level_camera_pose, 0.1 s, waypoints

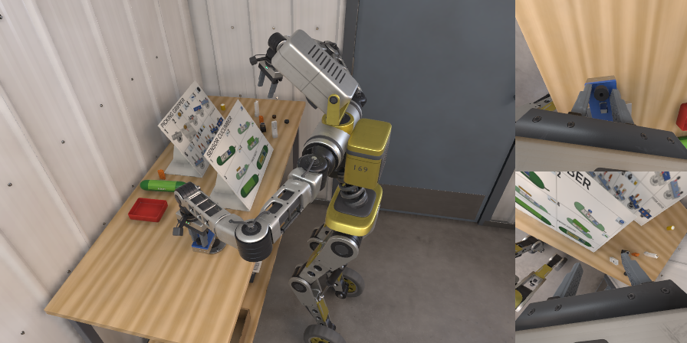R -18 699 1384, -28 95 13, -48 -26 84, 70. L -262 932 792, 0 100 0, -82 0 58, 35. Base. Camera 1883, -5 63 77, 100 7 0
R495675596472595513452474584070 L434733448500600500418500558035 B500500500

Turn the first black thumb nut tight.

R495675596471595513452474584070 L434733448500600500400500494035
